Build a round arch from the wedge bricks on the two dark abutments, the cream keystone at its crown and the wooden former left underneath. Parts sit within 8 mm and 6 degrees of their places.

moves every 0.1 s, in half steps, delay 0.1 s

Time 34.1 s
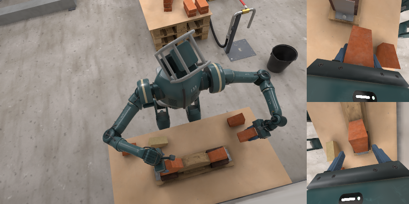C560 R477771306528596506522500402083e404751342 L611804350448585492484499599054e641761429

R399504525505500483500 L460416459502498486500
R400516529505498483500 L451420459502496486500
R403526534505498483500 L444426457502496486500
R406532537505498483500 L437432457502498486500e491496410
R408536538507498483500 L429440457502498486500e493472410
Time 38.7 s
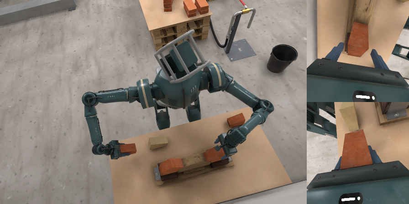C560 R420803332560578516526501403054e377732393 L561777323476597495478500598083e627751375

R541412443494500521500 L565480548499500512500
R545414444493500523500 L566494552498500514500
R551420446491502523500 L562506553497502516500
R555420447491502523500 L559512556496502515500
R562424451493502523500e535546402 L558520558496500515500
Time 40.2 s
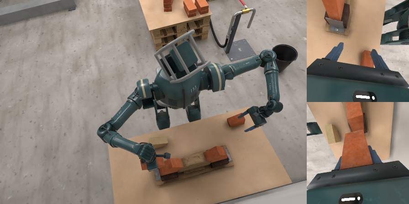C560 R473752303499600501522501403054e415725335 L604790367441580489480499598083e638727448

R602488509496500515500e590418482 L540540562496502513500
R604504513497500510500e588428490 L539542561498502514500
R601522519e579454492 L537540559499500512500
R587546523e566488488 L531536551498500508500
R568566524500500500500e551514483 L524532540498500506500
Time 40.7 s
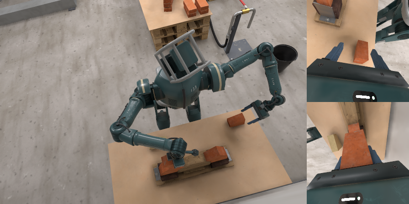C560 R500754306489599497522500402054e437711331 L615800382432572487481499598083e635724454

R541578518e530530482 L516526525
R518576511e508534486 L508518515
R503560505e496530491 L502510507500502500500
R497538503e495520494
R498514501e494508498
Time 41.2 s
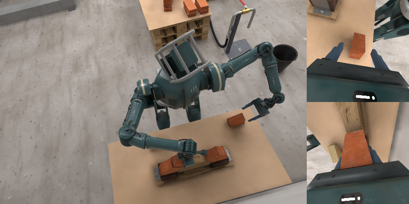C560 R507773308489599497522500402054e440718328 L618805387430570488482499598083e635724454

Re496500501
hold
hold
R498504501 L495514503
R495514503 L486532504
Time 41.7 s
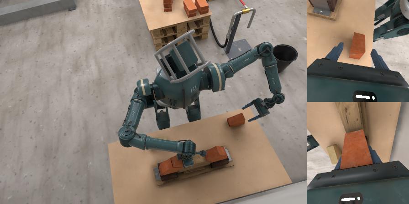C560 R507775308489599497522500402054e440719328 L617806388430571488482499598083e635724453

R493520502 L475558501
R496514501 L466576496498500499500
R498508499 L462578493
R498504499 L466568494500500500487
L476550495
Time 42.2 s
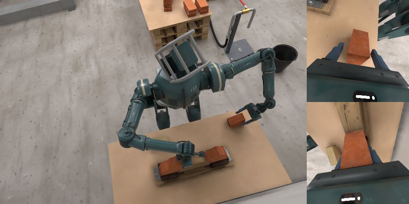C560 R506779308488599497522500402054e439721327 L608825387430570488482500598079e639731447

L485532496
L492514498
hold
hold
R498504499501500498518 L500498500501500498460
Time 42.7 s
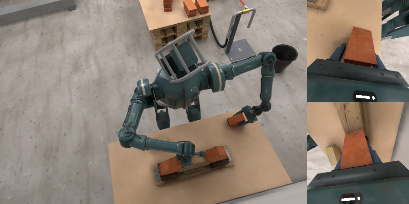C560 R506779308488599497522500402054e439721327 L607828387430570487482500598070e640733444

L500498500501500498460
L500500500500500500460
L500500500498500499460
R502500501500500500511 L501498498498500499490
R502492501 L501484498500500500490
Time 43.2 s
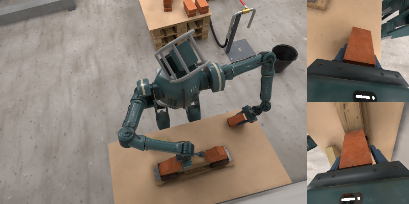C560 R506779308488599497522500402083e439721327 L607827387430571488482500598054e640733445

R500480500 L501464496500500500490
R500462500 L501432490499500498500
R499444502 L502406480500500494500
R498428501501500498500 L501394469504500487500e481472536
R494422500 L497394462506500481500e485478525
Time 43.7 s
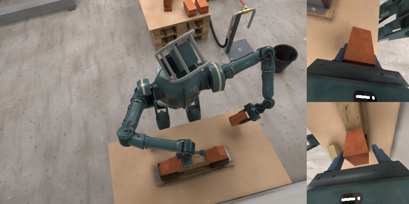C560 R506768309489599497522500402083e439716329 L607810383435575488482500598054e637726451

R485422502502500492500 L489396453505498476500e491488508
R477432508504500487500 L483400449505498476500
R465452515505500483500 L479402444505498476500
R455476520506500481500 L473408442505500476500
R447500526507500477500e409520528 L464414438505500474500
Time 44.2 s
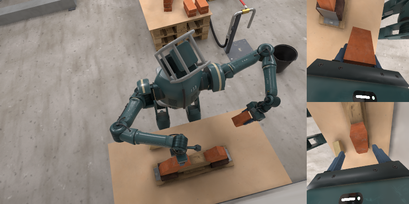C560 R499753312501600500522500402083e427714333 L603785369454588492482499598054e638727448

R440518535508500473500 L458416436505500474500
R439532539506500471500 L452420436505498476500e529606348
R443540540506500471500 L448424435505498476500e508596319
R445546540508500471500 L440430433505498474500e485552306
R447548541508500471500 L432434433505498474500e467494320
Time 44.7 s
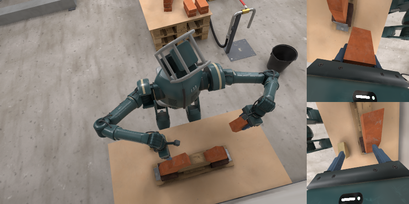C560 R484762321526596506522500402083e401725346 L591766352476597496480499598054e642748409

R449550541508500471500 L426440433505500474500e454452341
R450548542508500473500 L423446436503500474500
R452550542508502471500 L418454439503500474500e435414386
R452550542508500471500 L413462440505500476500e429400407
R455552541506500471500 L409472440504498478500e420398423
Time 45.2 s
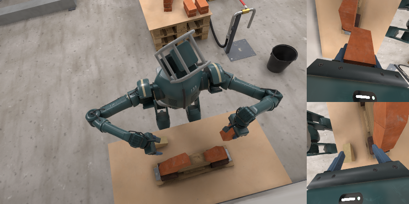C560 R470777332552584512522500402083e383738369 L567753334502600501480499598054e626731375

R457552540506500471500 L406484444504498480500e411406433
R455552541508500473500 L403498445502500486500e406416444
R455552541508500473500 L403514447500500494500e410430457
R459554540508500473500 L411542454e423462463
R462552537505502474500 L426564460e436500461
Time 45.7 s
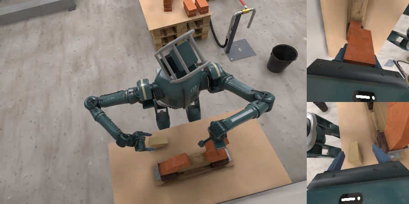C560 R460790342570569516522500402083e376741393 L545757322512599502479500598054e603712361

R466546532504500480500 L451580473e464530467
R472540525503500488500 L475582485499500502500e486538477
R482530518502500494500 L495566496e503530490
R491520510 L502542501e506522495
R494510505 L504518501e506510500
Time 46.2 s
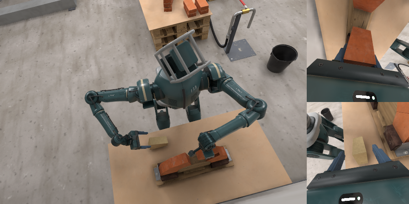C560 R454799348578561517522500402083e376741401 L539775319511599502479501598054e599719356

Le502502501
hold
hold
R506510502 L504500495
R512522503500498500500 L509506490502500501500
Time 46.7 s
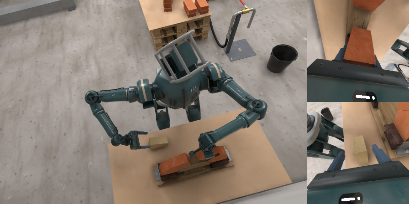C560 R454800348578561517522500402083e376741400 L539776319511599502479500598054e599720356

R519542506501498498500 L509514490
R527558506 L508516494
R535570510 L504514499
R538572511498498499500 L504510501
R533562509 L501506502
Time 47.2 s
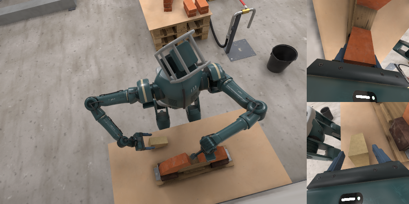C560 R462815350578560518523500403083e377743388 L541781317511599503479499598054e600723355

R525550507500500500487 L502502501
R517534505
R512522503
R506510502
hold
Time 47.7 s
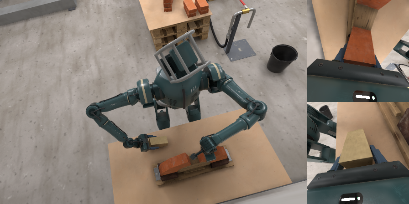C560 R466824350578560518523500403070e379745380 L541782317511599503479499598054e600723355

hold
R500498500499500502460 L502502501500500500518
R500498500499500502460
R500500500500500500460
R499500502500500500460
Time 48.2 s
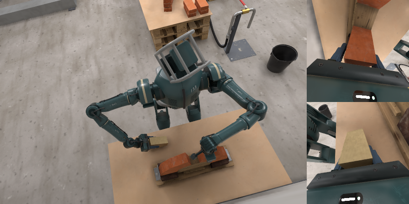C560 R466824350578560518523499403054e379745381 L542782317511599503479500598072e600723355

R499502502500500500490 L498500501
R499502502500500500490
R499498502500500500490 L499498502500500500511
R501486496 L500490500
R503468488 L500478500499500502500
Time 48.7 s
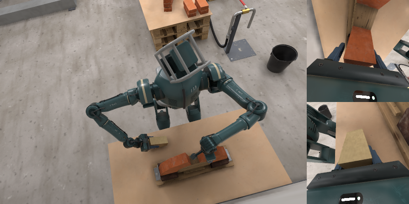C560 R466823350577561518523500403054e379745381 L541781317511599503479499598083e600723355

R508440471499498504500 L501458502499500504500
R512416460497498510500 L507444504498500508500
R514402452494500519500 L514434508497500518500
R515402454492500529500 L525436515495500526500
R517402457490500535500 L537446523494500529500
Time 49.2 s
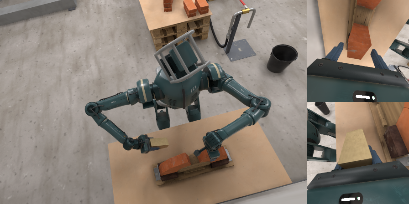C560 R468804341567573516523500403054e379743381 L544767319499600501479499598083e607719361

R517402461490500535500 L544458527493500531500
R518400466490500535500e525470434 L549472533493500531500e547512539
R520400468490500535500e535458423 L552482538494500529500e578522577
R523400469489500537500e545446417 L552492544493500531500
R525400470489500537500e558440415 L553496547493500531500
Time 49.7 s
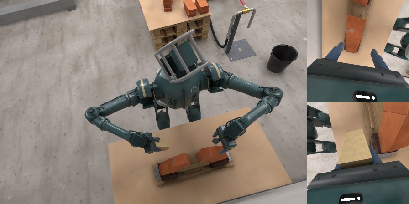C560 R473776331535593508523500403054e386734364 L558760328470595494479499598083e628724379

R529400473489500537500e569428418 L551500546494500529500
R532400474491500537500e578420425 L549504545494500529500
R536400475489500537500e590414434 L547508545493500531500
R543400475489500537500e601410446 L547510545494500529500
R546404476489500538500e610412457 L542510541495500526500
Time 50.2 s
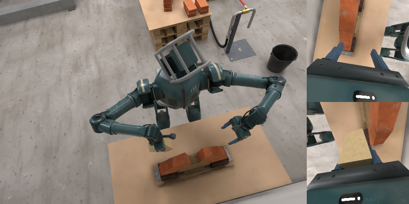C560 R481754326506600501523500403054e407714345 L570761339448585489479499598083e641734404

R553408476491498539500e620414468 L535510537494500519500
R559416475489498537500e626406490 L525508528497500512500
R567424476489500537500e635394516 L517506520
R578438477489500537500e646402534 L509504511
R589454474491500533500e659422542
